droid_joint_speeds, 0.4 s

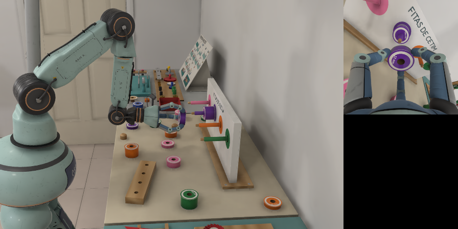R joints -26 45 138 26 -92 73, 504 140 140, 99 1 -11, 4 -95 32, 51, tips 0 -33 146, 30 17 146, -29 17 146. Torso joints 306. Base. Camera 349 -1236 729, 8 92 -38, 100 -8 1

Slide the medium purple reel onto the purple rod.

[-0.14, 0.08, -0.16, 0.17, -0.12, 0.66, 0.74, 0.000, 0.000, 0.000, 0.000, 0.000, 0.000, 0.000, 0.000, 0.000, 0.000, 0.000, 0.000, 0.000]
